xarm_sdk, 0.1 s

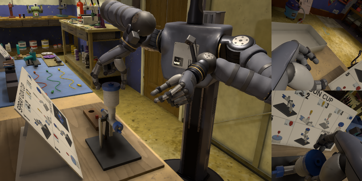R 580 -22 1047, -1 0 -100, 55 -84 0, 64, tips 14 7 124, 24 86 125, 6 87 125, -10 41 59, -22 40 53. L 551 142 1042, 64 -64 -43, -71 -71 0, 23, tips 16 -20 125, 15 -74 126, 6 -43 74, -10 -40 66, -22 -39 59. Base. Camera 1115 513 1311, -73 -59 -35, -63 78 1
right.set_servo_cartesian([579.9, -21.6, 1046.7, -179.9, 0.3, 33.1])
right.set_gripper_position(568)
right.move_thumb(14.1, 7.2, 124.0)
right.move_index(23.5, 85.9, 125.4)
right.move_middle(6.2, 86.6, 125.2)
right.move_ring(-10.1, 41.3, 58.5)
right.move_little(-22.0, 40.2, 53.2)
left.set_servo_cartesian([551.3, 141.6, 1042.3, 179.9, -64.8, -44.9])
left.set_gripper_position(204)
left.move_thumb(15.6, -20.4, 124.8)
left.move_index(15.2, -73.7, 125.6)
left.move_middle(6.5, -43.1, 74.2)
left.move_ring(-9.8, -40.2, 65.9)
left.move_little(-21.5, -38.9, 59.1)
base.move(0.0, 0.0, 0.0)

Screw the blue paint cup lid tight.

right.set_servo_cartesian([578.6, -21.7, 1046.4, -179.8, 0.3, 58.0])
right.set_gripper_position(575)
right.move_thumb(13.9, 6.9, 123.9)
right.move_index(23.5, 85.5, 125.4)
right.move_middle(6.2, 87.1, 125.2)
right.move_ring(-10.1, 40.7, 63.6)
right.move_little(-21.1, 39.7, 57.2)
left.set_servo_cartesian([550.8, 141.3, 1043.1, 180.0, -64.8, -44.9])
left.set_gripper_position(205)
left.move_index(15.2, -73.6, 125.6)
left.move_middle(6.5, -43.2, 73.6)
left.move_ring(-9.8, -40.2, 65.1)
left.move_little(-21.3, -38.9, 59.1)
base.move(-0.2, 0.0, 0.0)
